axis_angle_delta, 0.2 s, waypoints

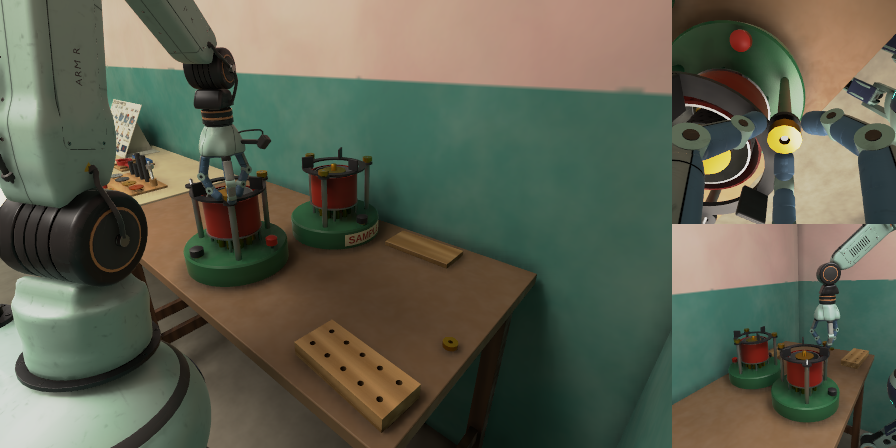R 311 84 222, 0 0 -100, -99 14 0, 33, tips 0 -25 146, 21 12 146, -21 12 146. Base. Camera -246 -485 506, 79 44 -43, 48 -88 -2

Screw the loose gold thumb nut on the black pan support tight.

position: 0.0 0.0 0.0; rotation: 0.00 0.00 1.00 10.8; gripper: 3.3; thumb: 0.0 0.0 0.0; index: -0.1 0.0 0.0; middle: 0.1 -0.1 0.0
base: 0.0 0.0 0.0
